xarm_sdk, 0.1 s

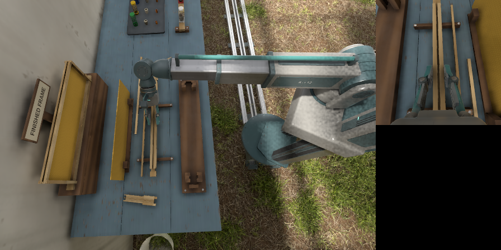R 680 436 54, -31 57 -76, 87 49 1, 24. Base. Camera 408 602 792, 16 -28 -95, -90 -45 -2
arm.set_servo_cartesian([680.4, 436.2, 54.3, 179.6, -40.6, 119.4])
arm.set_gripper_position(217)
base.move(0.0, 0.0, 0.0)

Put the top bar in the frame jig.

arm.set_servo_cartesian([638.0, 423.9, 86.3, 179.6, -40.6, 119.4])
arm.set_gripper_position(13)
base.move(0.1, -0.1, 0.0)
